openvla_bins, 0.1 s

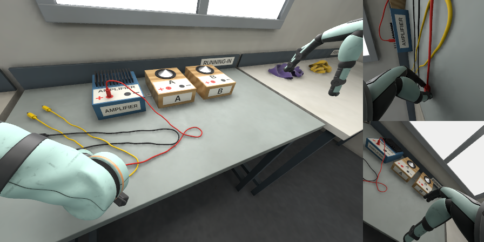R 259 -88 275, -10 72 69, -28 -68 68, 81, tips 13 -10 103, 18 89 104, 3 90 105. L -275 132 333, -75 58 32, 24 69 -68, 3, tips 12 -29 105, 12 -54 107, 5 -37 62. Base. Head -17 25. Camera 361, 10 -72 -69

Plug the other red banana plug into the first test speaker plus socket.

128 128 128 128 128 128 255 128 128 128 128 128 128 128 128 128 128 128 128 128 128 128 0 128 125 127 128 130 127 129 128 126 128 128 128 128 128
